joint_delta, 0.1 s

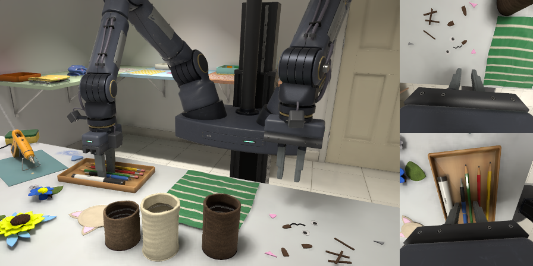R joints 5 44 -2 96 -29 42 99, 496 -246 756, 0 0 -100, -99 -12 0, 32. L joints -11 33 -13 103 -18 46 14, 462 210 826, 0 0 -100, 0 -100 0, 24. Torso joints 437. Base. Camera 1059 250 1105, -88 -36 -32, -38 92 1

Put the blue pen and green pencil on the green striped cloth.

R500501499501500497501499 L500500500499500501500500 B500500500
